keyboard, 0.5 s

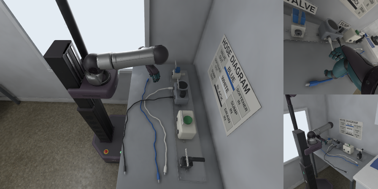R 71 883 832, -1 100 -1, 72 0 -69, 51, tips 15 14 124, 21 80 126, 4 80 125, -12 80 121, -28 82 110. Base. Camera 975, -3 80 60, 100 4 0

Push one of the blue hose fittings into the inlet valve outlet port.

> a41 f29 w29 i1 q18
